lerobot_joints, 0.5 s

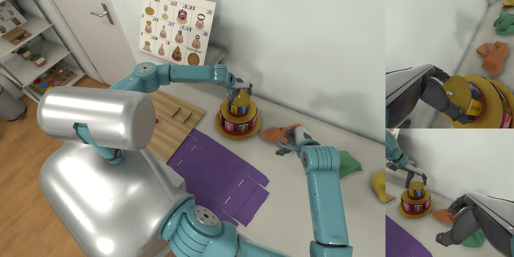R joints 44 66 -27 118 76 -67 42, 475 -261 293, -4 42 -91, 99 10 0, 61, tips 15 9 124, 21 85 125, 4 85 125. L joints 88 11 -90 65 57 -57 41, 639 23 197, 3 5 -100, -94 35 -1, 93, tips 14 7 124, 21 -102 125, 4 -99 126. Torso joints 340. Base. Camera 36 -333 990, 35 44 -83, 65 -75 -12
{"right_j1.pos": 44.1, "right_j2.pos": 65.9, "right_j3.pos": -26.7, "right_j4.pos": 117.9, "right_j5.pos": 76.4, "right_j6.pos": -67.1, "right_j7.pos": 41.5, "right_grip.pos": 64, "right_thumb_x.pos": 14.8, "right_thumb_y.pos": 8.6, "right_thumb_z.pos": 124.0, "right_index_x.pos": 20.7, "right_index_y.pos": 85.1, "right_index_z.pos": 125.4, "right_middle_x.pos": 4.1, "right_middle_y.pos": 84.9, "right_middle_z.pos": 125.3, "left_j1.pos": 87.7, "left_j2.pos": 11.2, "left_j3.pos": -89.9, "left_j4.pos": 64.8, "left_j5.pos": 57.3, "left_j6.pos": -56.9, "left_j7.pos": 41.1, "left_grip.pos": 97, "left_thumb_x.pos": 14.5, "left_thumb_y.pos": 7.4, "left_thumb_z.pos": 124.4, "left_index_x.pos": 21.3, "left_index_y.pos": -101.5, "left_index_z.pos": 125.5, "left_middle_x.pos": 4.1, "left_middle_y.pos": -99.2, "left_middle_z.pos": 125.8, "t1.pos": 340.5, "forward.pos": 0.0, "left.pos": 0.0, "turn_left.pos": 0.0}

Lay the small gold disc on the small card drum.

{"right_j1.pos": 44.1, "right_j2.pos": 65.9, "right_j3.pos": -26.7, "right_j4.pos": 117.8, "right_j5.pos": 76.4, "right_j6.pos": -67.2, "right_j7.pos": 41.5, "right_grip.pos": 64, "right_thumb_x.pos": 14.1, "right_thumb_y.pos": 9.0, "right_thumb_z.pos": 124.0, "right_index_x.pos": 19.9, "right_index_y.pos": 85.5, "right_index_z.pos": 125.4, "right_middle_x.pos": 4.2, "right_middle_y.pos": 85.1, "right_middle_z.pos": 125.3, "left_j1.pos": 87.7, "left_j2.pos": 11.2, "left_j3.pos": -89.9, "left_j4.pos": 64.7, "left_j5.pos": 57.3, "left_j6.pos": -56.9, "left_j7.pos": 41.1, "left_grip.pos": 100, "left_thumb_x.pos": 14.6, "left_thumb_y.pos": 10.3, "left_thumb_z.pos": 123.6, "left_index_x.pos": 21.4, "left_index_y.pos": -104.3, "left_index_z.pos": 125.1, "left_middle_x.pos": 3.9, "left_middle_y.pos": -101.1, "left_middle_z.pos": 125.8, "t1.pos": 340.4, "forward.pos": -0.1, "left.pos": 0.2, "turn_left.pos": 0.0}
